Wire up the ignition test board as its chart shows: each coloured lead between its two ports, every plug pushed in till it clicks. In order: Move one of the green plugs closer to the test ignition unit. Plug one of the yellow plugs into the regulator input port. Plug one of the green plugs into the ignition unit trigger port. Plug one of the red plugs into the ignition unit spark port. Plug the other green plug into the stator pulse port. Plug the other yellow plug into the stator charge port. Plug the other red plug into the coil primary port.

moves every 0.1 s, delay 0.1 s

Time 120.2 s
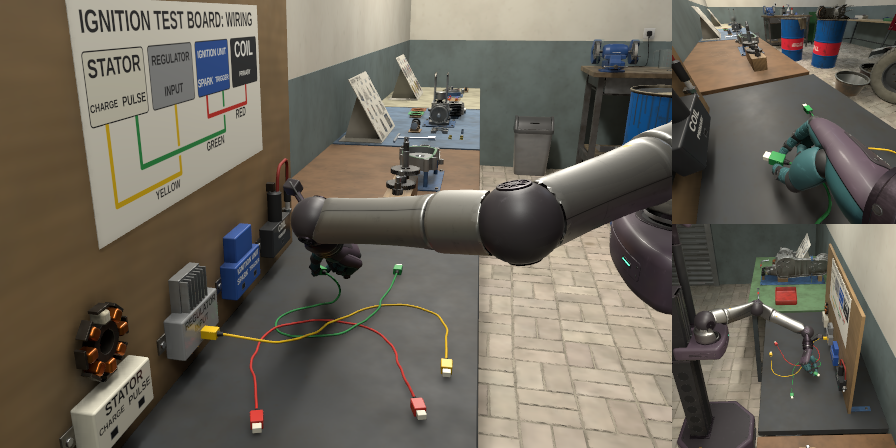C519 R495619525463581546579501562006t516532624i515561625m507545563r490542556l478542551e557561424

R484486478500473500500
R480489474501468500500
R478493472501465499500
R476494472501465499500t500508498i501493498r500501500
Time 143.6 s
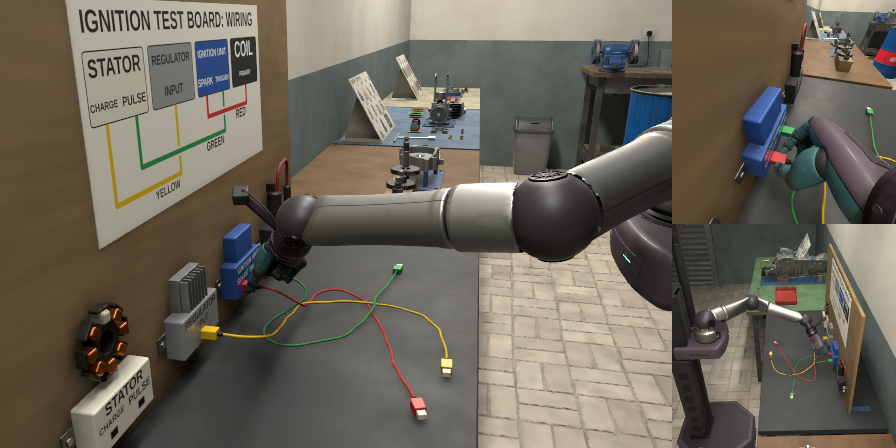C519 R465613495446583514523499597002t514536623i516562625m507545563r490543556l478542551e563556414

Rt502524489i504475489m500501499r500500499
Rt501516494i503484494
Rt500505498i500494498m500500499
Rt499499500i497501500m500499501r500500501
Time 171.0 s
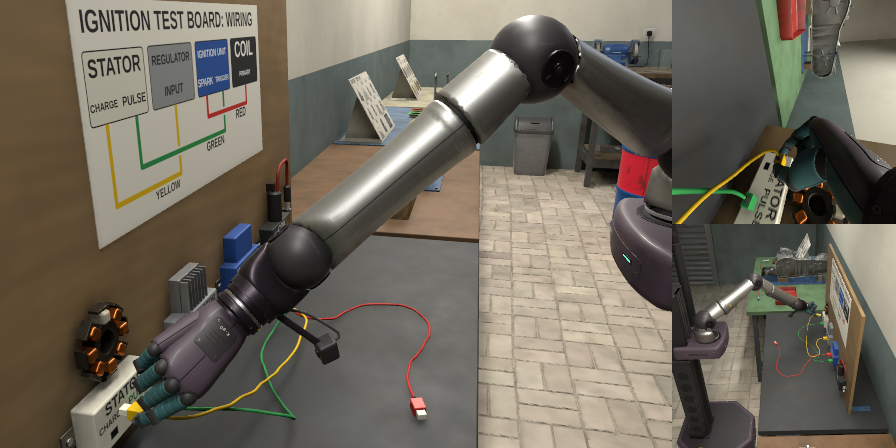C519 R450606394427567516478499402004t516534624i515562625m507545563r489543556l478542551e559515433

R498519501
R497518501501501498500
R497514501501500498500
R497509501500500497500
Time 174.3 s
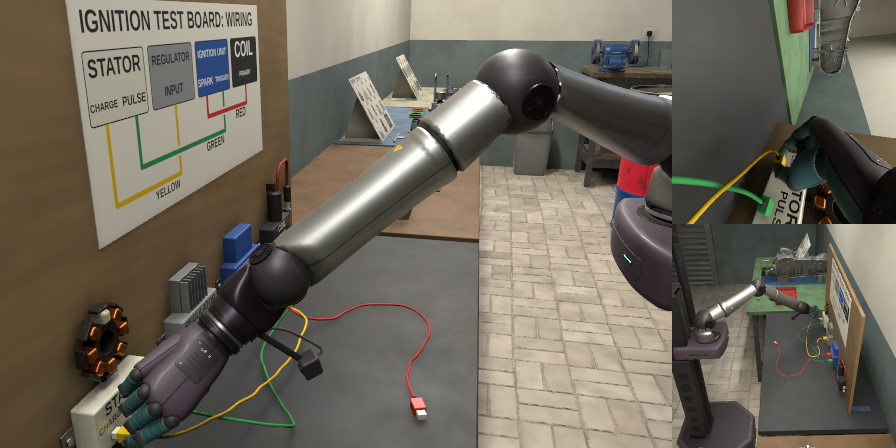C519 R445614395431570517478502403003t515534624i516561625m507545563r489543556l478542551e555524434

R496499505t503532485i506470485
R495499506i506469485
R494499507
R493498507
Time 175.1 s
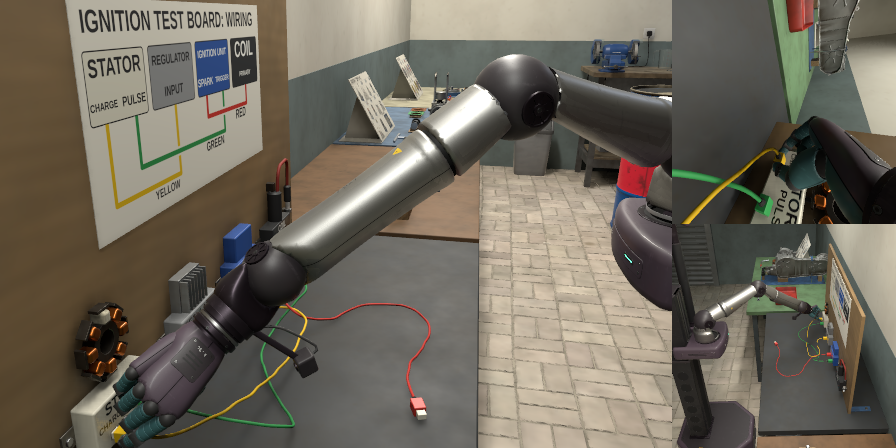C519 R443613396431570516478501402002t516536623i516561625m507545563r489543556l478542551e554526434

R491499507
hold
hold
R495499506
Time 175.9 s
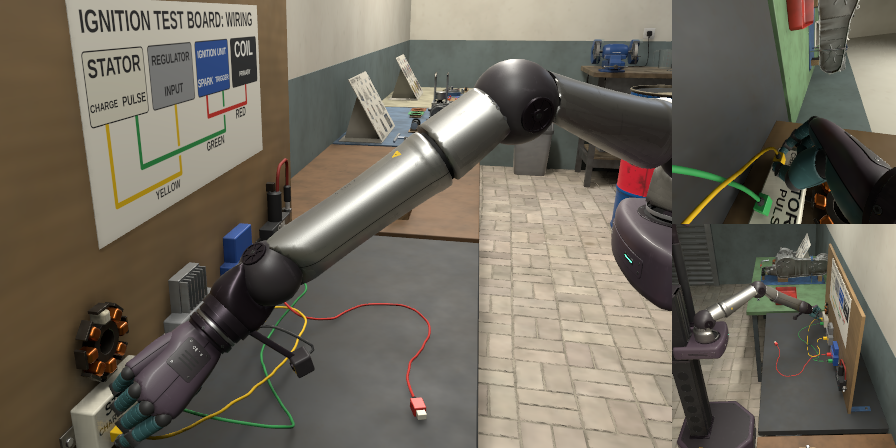C519 R443614396431570517478502402002t517536623i516561625m507545563r489543556l478542551e554527433

hold
Rt504531485
hold
hold
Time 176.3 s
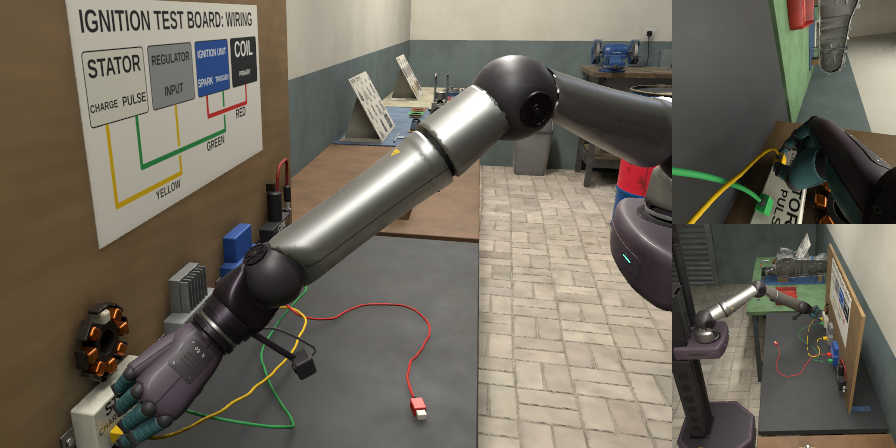C519 R443614396431570517478502403002t516536623i516561625m507545563r489543556l478542551e554526434

Rt502516494i503483494
Rt499500500i500499500
Rt500498500i500502500
Rt499496500i499504500
R501499502t500492500i500506500m500499503r500499502l500500501
Rt499492501i499506500m500499507r500498504l501498505
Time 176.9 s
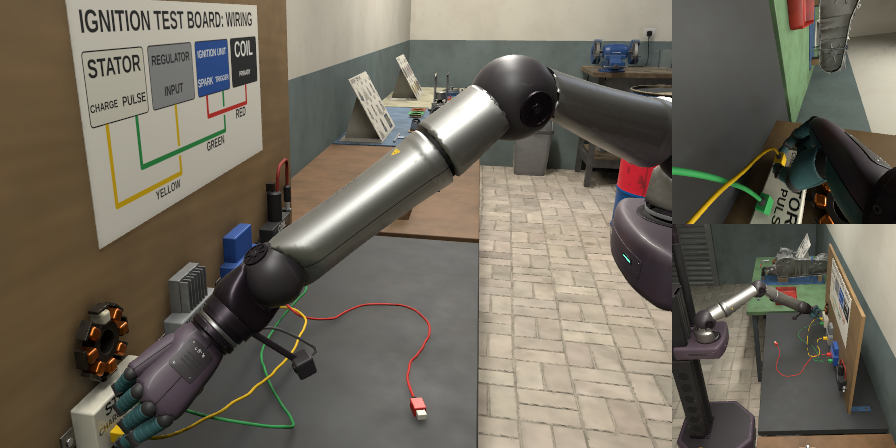C519 R443614396431570517477502403006t516534623i516565625m507545563r489543556l478542551e554526434

Rm500498507r500499503l500499503
Ri499500500m499499507r500499506l501498505
Rt500499500m499500505l501499504
Ri500498500r500499505
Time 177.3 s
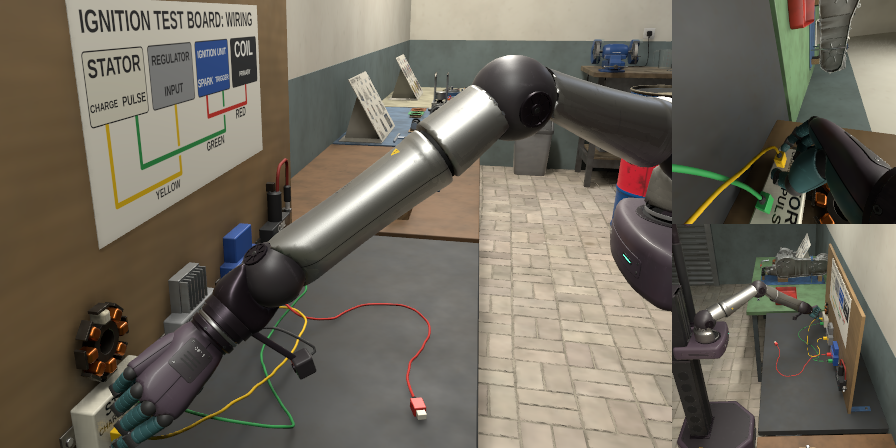C519 R443614396431570517477502403016t515526624i515570625m506543571r490541562l478540556e554526434

R505496500500501499500r500500502
R511492499500502498500m500501501r500500502l500500501
R521487500499504495500
R533483503497508491500
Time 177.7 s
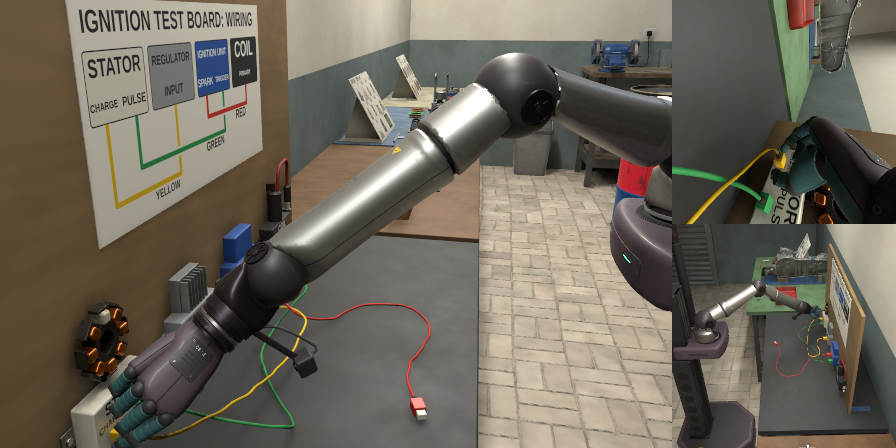C519 R444613396431571518477502403015t515526624i515569625m506543573r490540565l479539559e555524433

R544483509495513486500m500500501
R552486516493518481500
R556492523491521478500
R557497528489523476500
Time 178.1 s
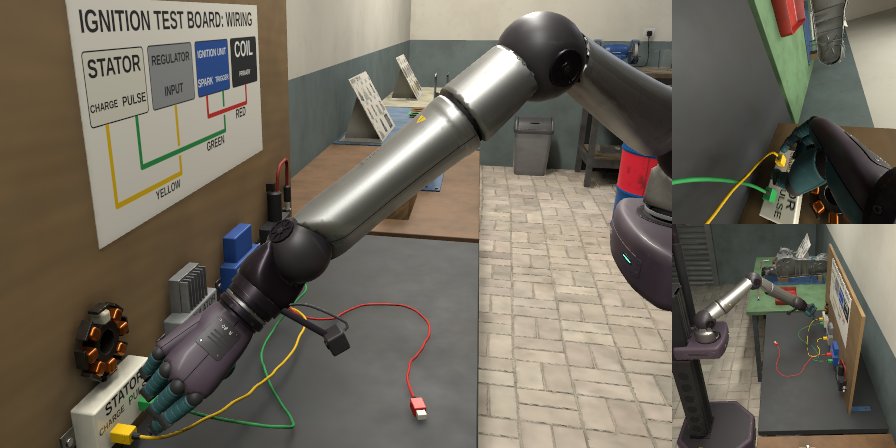C519 R456609398443579522466501406015t515526624i515569625m506543574r490541566l478539559e561512430

R556500532486525475500
R555502533485525476500
R554503533483525477500
R553503534482525478500
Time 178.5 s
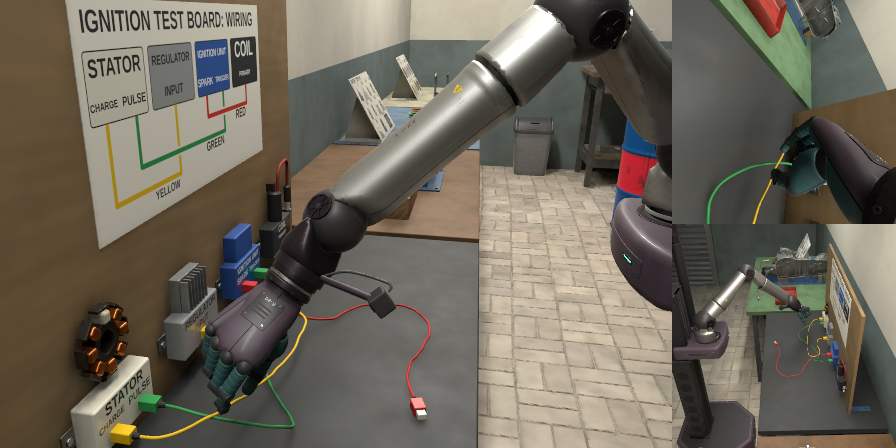C519 R474609407471594520444501417015t515526624i515569625m506543574r490541566l478539559e569501427

R553504534480524479500
R553504534479524480500
R553506533478523482500
R553506533477523484500
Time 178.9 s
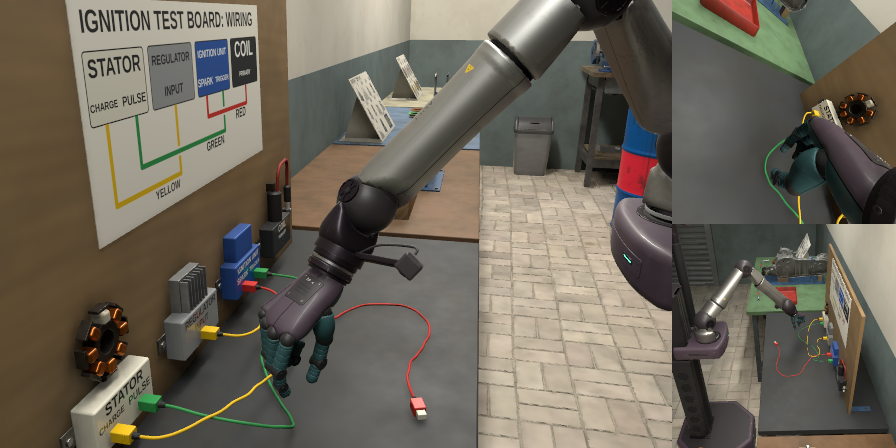C519 R492610417497600504424500435015t515526624i515569625m506543574r490541566l478539559e572493433

R553508533477523486500
R553509533477523488500
R552511531477522490500
R550513529477521491500
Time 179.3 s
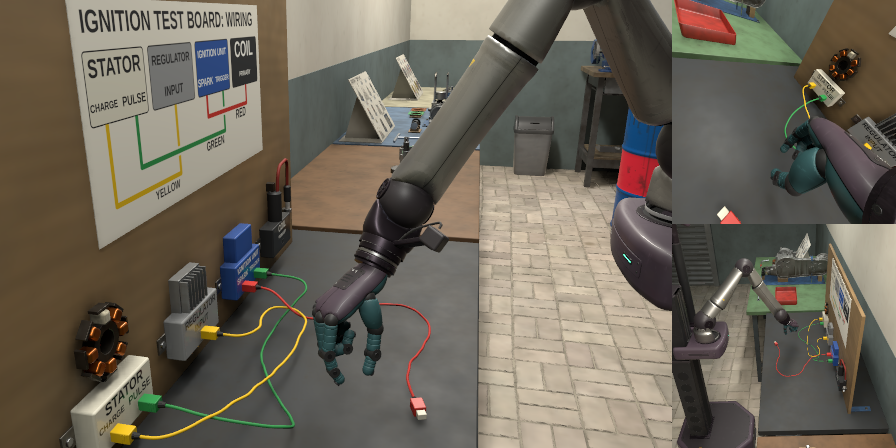C519 R509613426511597477410500457015t515526624i515569625m506543574r490541566l478539559e572488444

R546514525478519493500
R539516521480517495500
R530516515484514497500
R520515508488510498500
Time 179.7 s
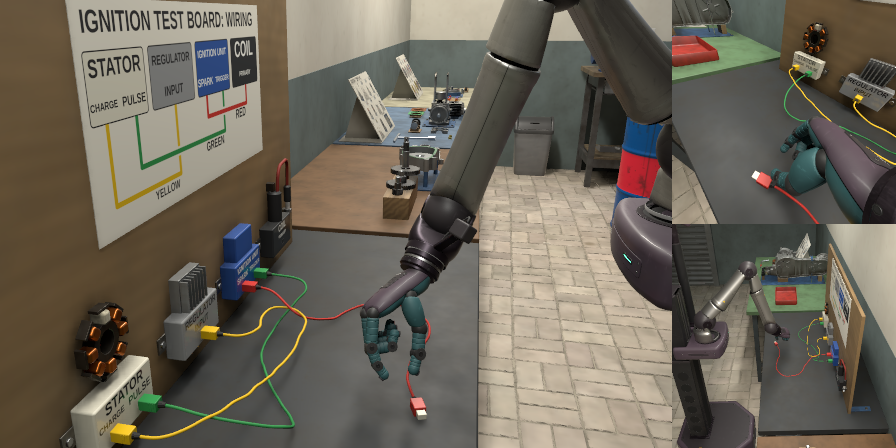C519 R524617433511587452403500477015t515526624i515569625m506543574r490541566l478539559e568490453

R512512504493507499500
hold
R504503501
R502501501499500500500
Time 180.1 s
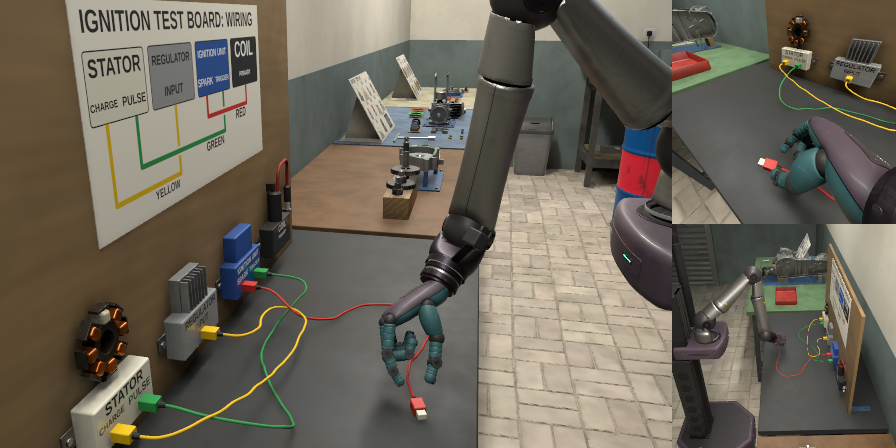C519 R529621435508581442401500487015t515526624i515569625m506543574r490541566l478539559e563496456

hold
hold
R501499500
hold
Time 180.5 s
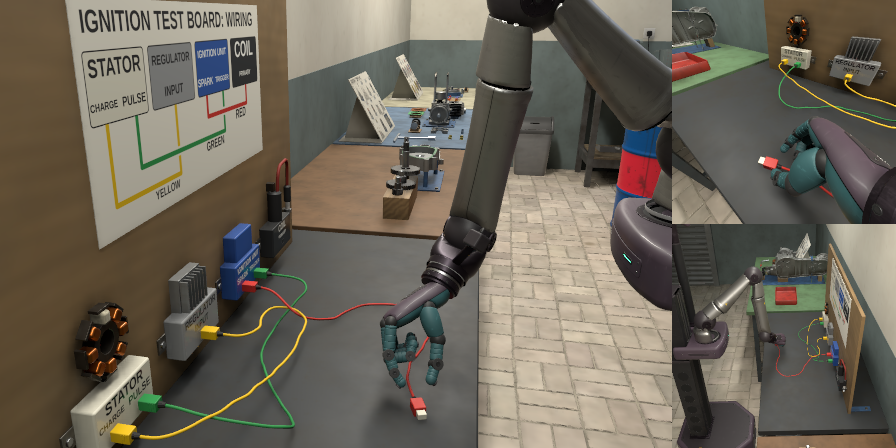C519 R529622435508581442401500487015t515526624i515569625m506543574r490541566l478539559e562496457

hold
R501499499
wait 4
R501503497
R502507494
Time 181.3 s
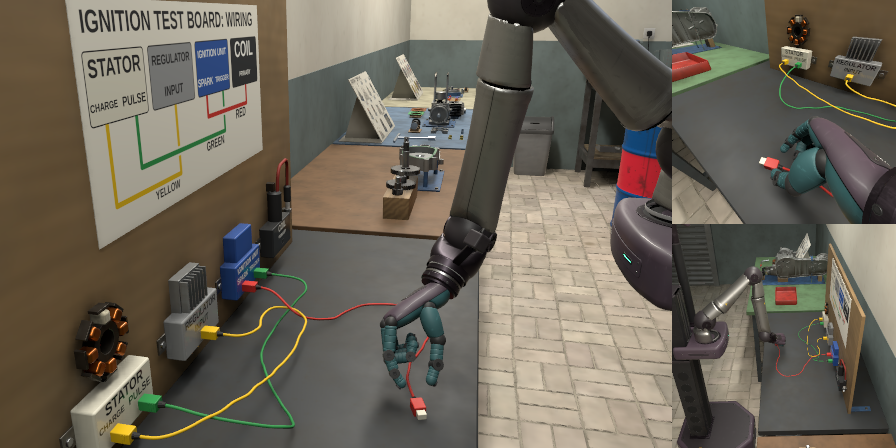C519 R529622434508581442401500487015t515526624i515569625m506543574r490541566l478539559e562496456

R502512492
R501514492
R501514494
R501512497
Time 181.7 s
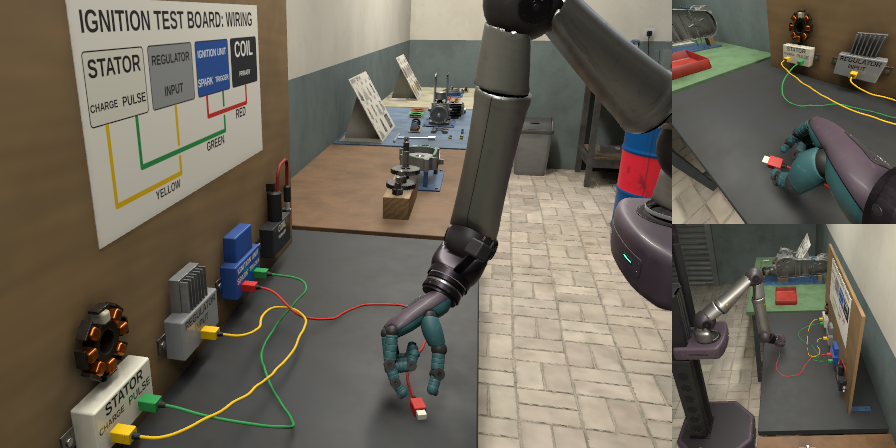C519 R529625432508581442401500487015t515526624i515569625m506543574r490541566l478539559e561499455

R501508499500499500500t501505499i501495499m500500499
R501505500t500502500i500497500m500501500
Rt501506499i501494499m500500499r500500499
Rt501511497i501489497m500500497r500500497l501500497
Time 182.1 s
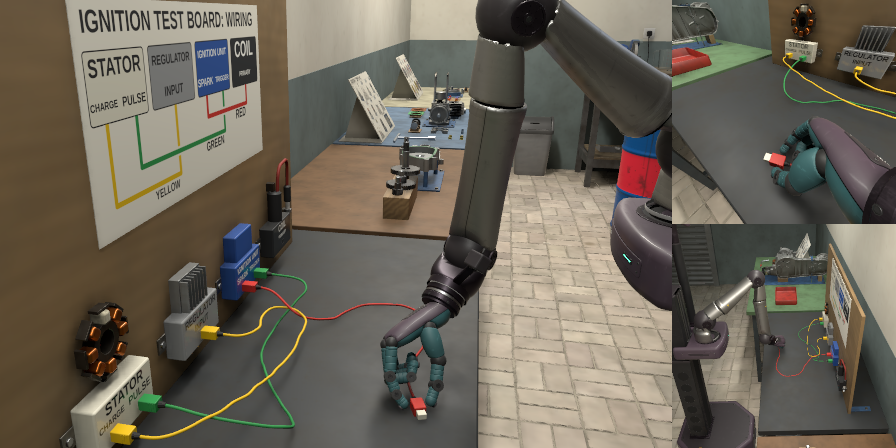C519 R529628431508581442401500486011t515528624i516566625m506543573r490541566l478539559e559502455

Rt500502500i500498500m500500501r501500500l501500500
Rt500504499i500496499m500500499r500500499l501500499
Rt500510498i501490497m500500497r500500497l500501498
Rt501514496i502486495m500500497r500500497l501500497
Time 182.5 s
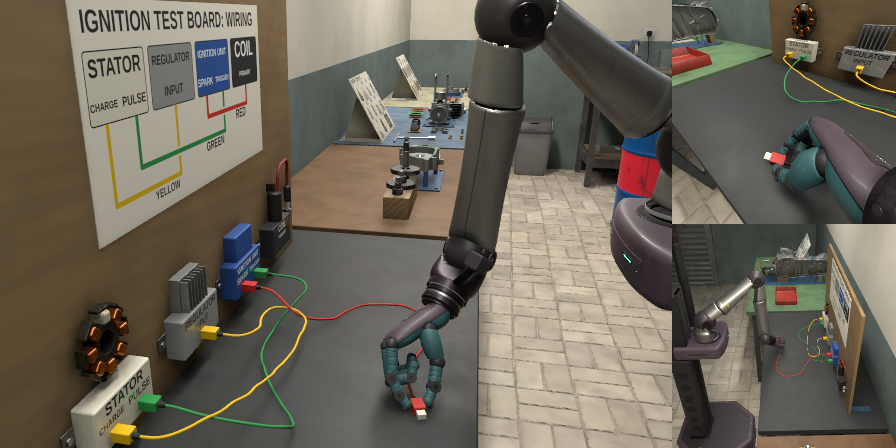C519 R529628431508581442401500486006t516532623i516562625m506543573r490540565l479539558e558502455

Rm500500497r500500497l501500498
R501497501t501514495i502485495m500500497r500500497l501501498
R501494501l500500498
R501489501m500500497r500500497l500500498
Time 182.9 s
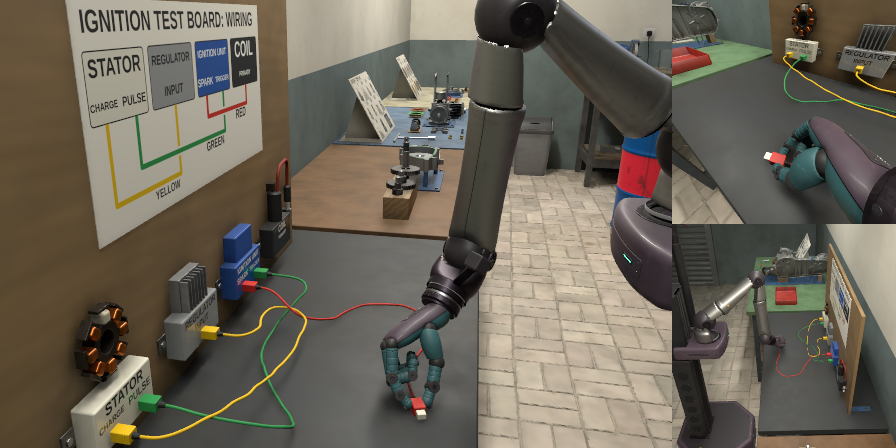C519 R529628431508581442401500486003t516533623i516560624m506544569r490540561l479540555e559502455

R501484500m500500497r500501497l500500498e509487498
R501483500e510486498
R501484500m500500497l500501498
R501488501
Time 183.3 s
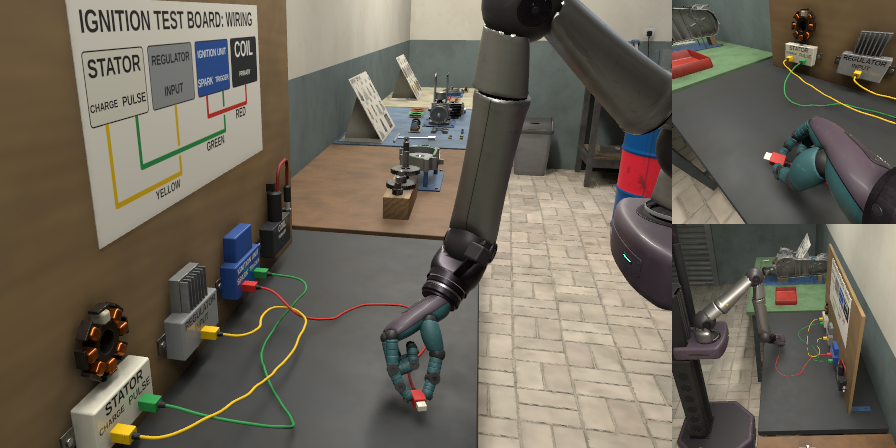C519 R529624431508581442401500486003t516534623i516560624m506544565r490541558l479540552e561498454

R501492501m500501498r500501499l500501499
hold
hold
hold
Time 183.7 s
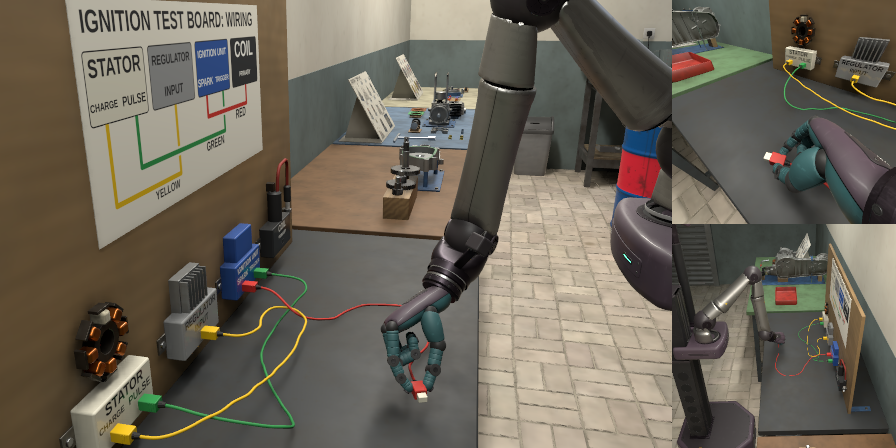C519 R529621431508581442401500486004t516534623i516560624m507545563r490542556l478541551e563496454

hold
hold
R501499501
R501499502
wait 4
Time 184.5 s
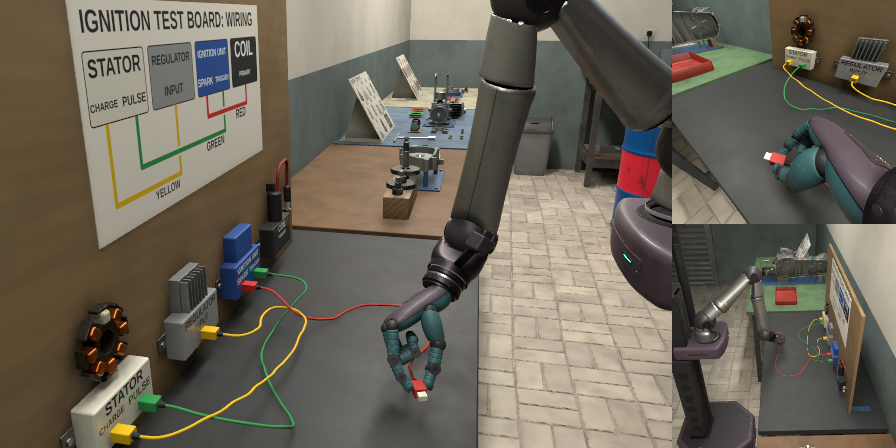C519 R529621431508581442401500486004t516534623i516560624m507545563r490542556l478541551e563496455

R500494505500504501500
R498489511500508501500
R495485524500514500500
R491483537499520500500
R487484552499525500500
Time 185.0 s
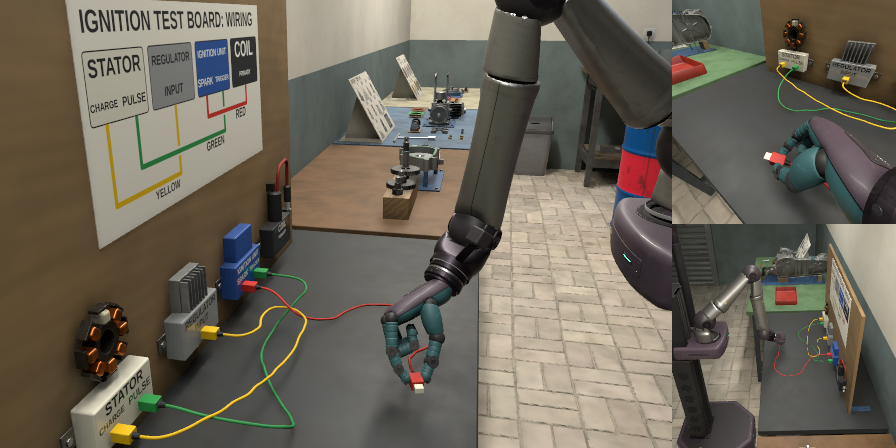C519 R528619434504581442400500493004t516534623i516560624m507545563r490542556l478541551e565493456

R484486562500529500500e507490515
R482488569500531500500e505492514
R481490571500532500500e504495513
R480492572500532500500e502497513
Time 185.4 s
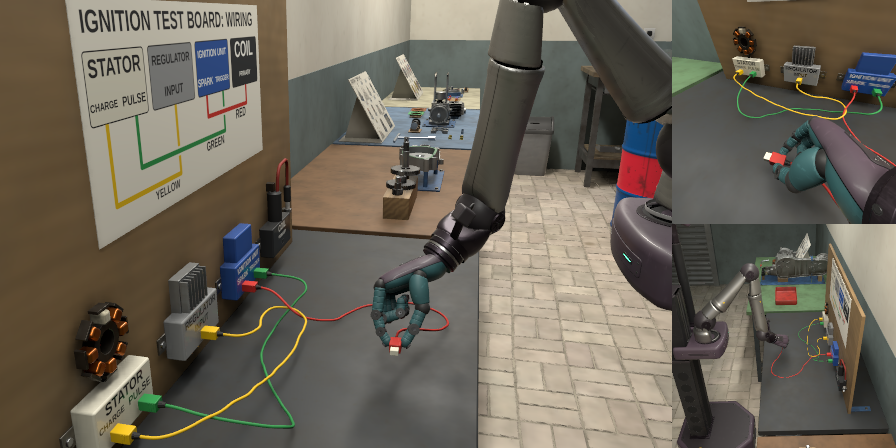C519 R522614452487581443403500522004t516534623i516560624m507545563r490542556l478541551e567489461

R480493572500532500500e501499512
R480494571500533500500
R480496571500533500500
R480497570500533500500
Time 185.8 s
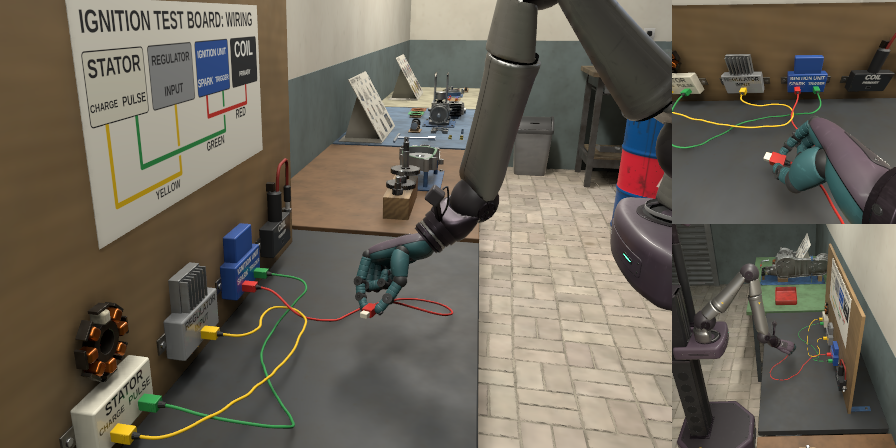C519 R515612475468581450416501555004t516534623i516560624m507545563r490542556l478541551e568489465

R480498570501533500500
R480499570501533500500e491511497
R479500569501533500500e488514494
R479501569500533500500e486518492
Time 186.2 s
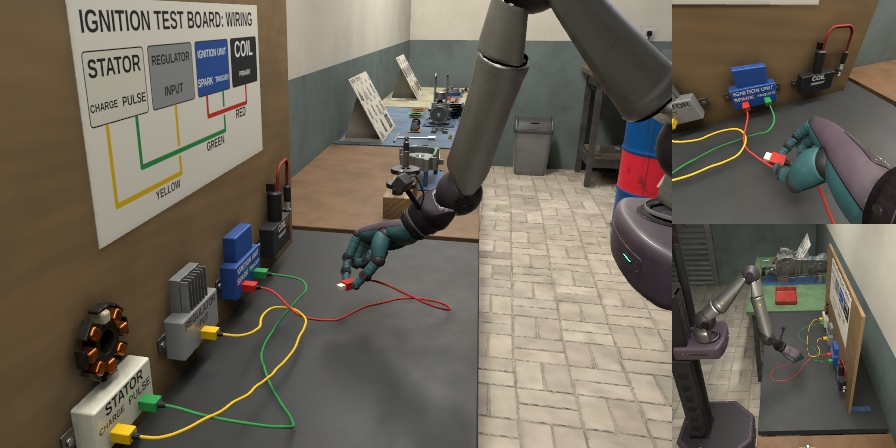C519 R508612498452581465441500581004t516534623i516560624m507545563r490542556l478541551e566490467

R478501568500532500500
R477501568500532500500
R476501568501532500500
R474502566501531500500
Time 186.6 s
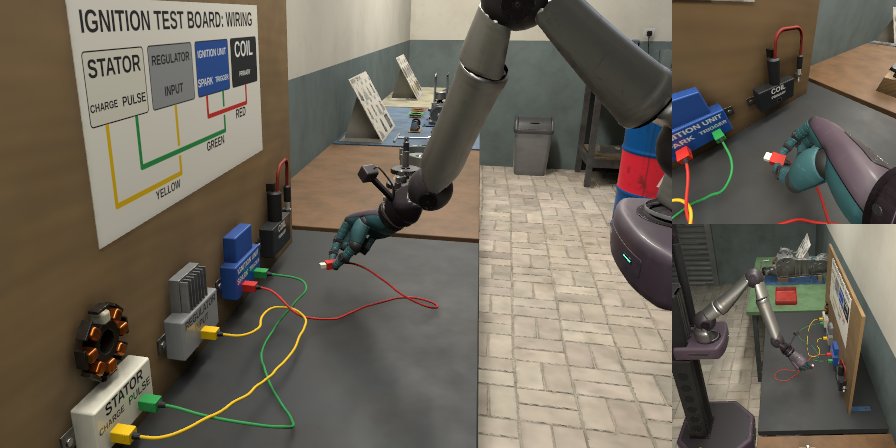C519 R500612521443581484473501596004t516534623i516560624m507545563r490542556l478541551e562496465

R473503561501530500500
R472502552500526500500
R472502541500522500500
R474501528501516500500
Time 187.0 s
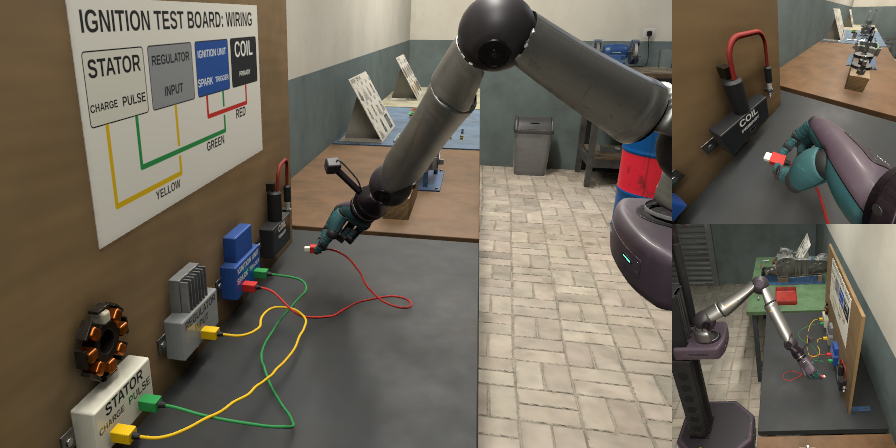C519 R492613542441581503506501600004t516534623i516560624m507545563r490542556l478541551e554510459

R478502517501511500500
R486501509
hold
hold
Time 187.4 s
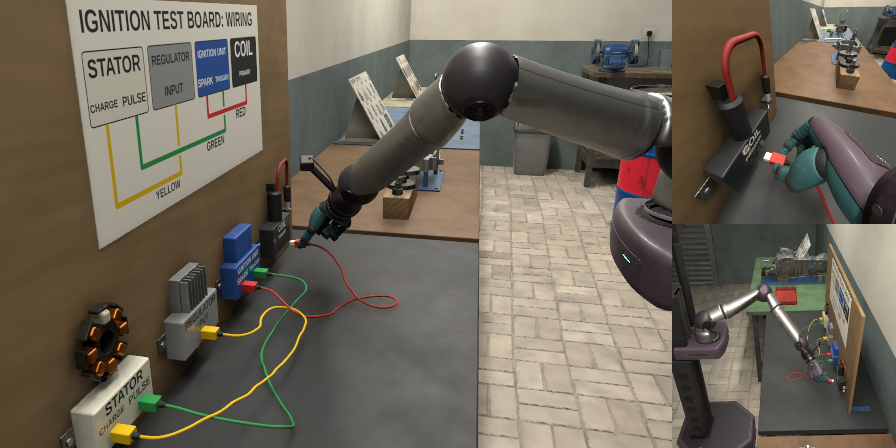C519 R484614550443581512521500598004t516534623i516560624m507545563r490542556l478541551e549524454

R500499501500501501500
hold
hold
hold
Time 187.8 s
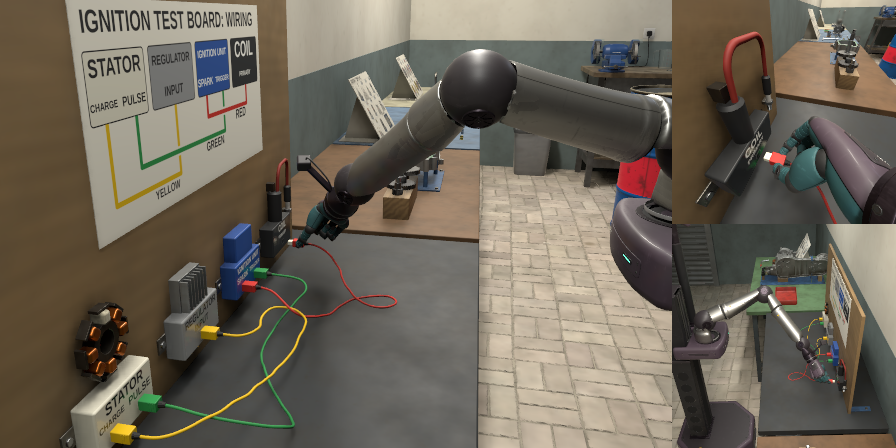C519 R484614550442581513522500598004t516534623i516560624m507545563r490542556l478541551e549525454

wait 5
R498499501500499499500
R496498501500499498500
R494498502
R495498502
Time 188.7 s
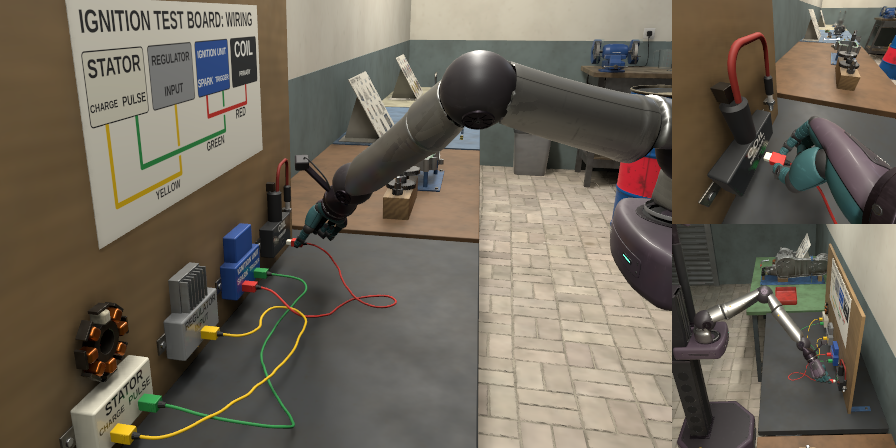C519 R483614551443581512522500598004t516534623i516560624m507545563r490542556l478541551e549525454

R495499502t500514496r499501499l500501500
R496499502
R497500501
R496500501
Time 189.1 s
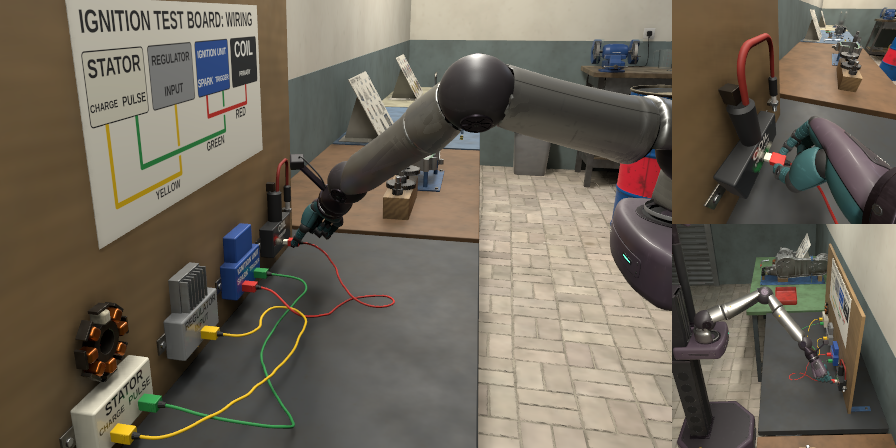C519 R481613551444582512522500598004t515533623i516560624m507545563r490543556l478542551e548527454

R496500501
R496499501
hold
hold
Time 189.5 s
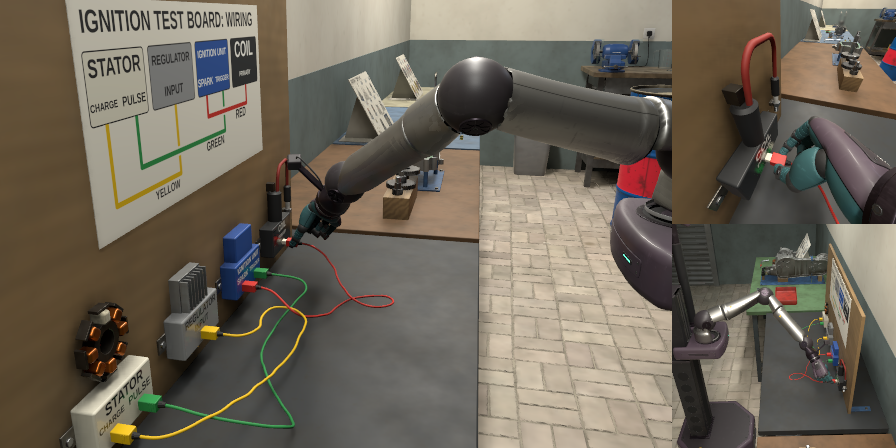C519 R480614551444582513522500598004t514534623i516560624m507545563r490543556l478542551e548528455

hold
R496498499500502500500t504518494i503482493
R493498497500505500500t506528488i506472487
R491497496500507501500t506529487i506471486
